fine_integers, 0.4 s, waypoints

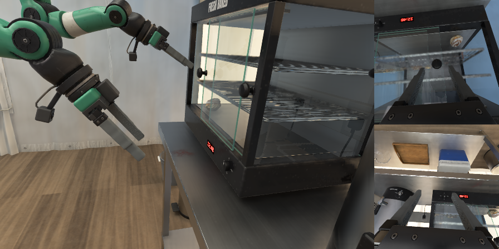R 322 -216 1041, 64 -3 -77, 5 100 0, 80. L 494 81 1179, 85 0 -53, 0 100 0, 62. Camera 304 -628 1237, 26 90 -35, 97 -25 7
32166,-21598,104061,627,24436,-231,8000,49354,8055,117903,13,21271,17,6227

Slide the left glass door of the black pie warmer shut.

32170,-21599,104175,626,24429,-225,8000,51553,8154,116325,-14,22212,-32,5427
